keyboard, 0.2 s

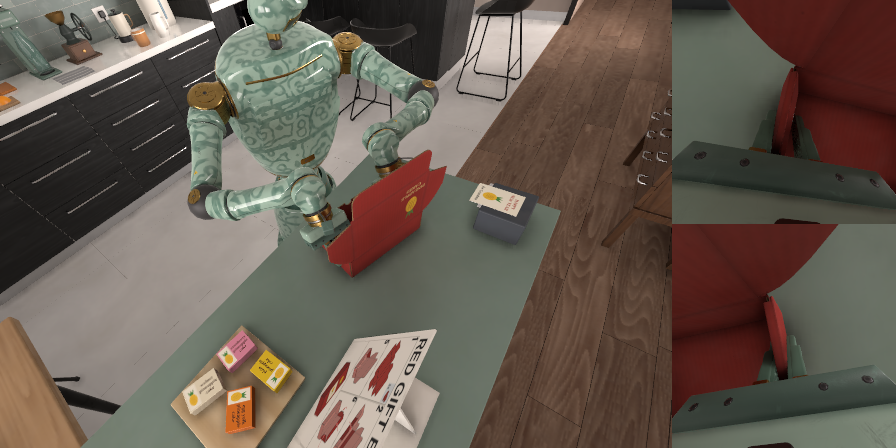R -69 644 435, 28 89 -35, -80 1 -60, 9. L 113 640 575, 27 89 -36, -79 0 -61, 24. Base. Camera 674, -9 76 65, 99 12 0

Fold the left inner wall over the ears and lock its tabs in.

R> x2 L> x3
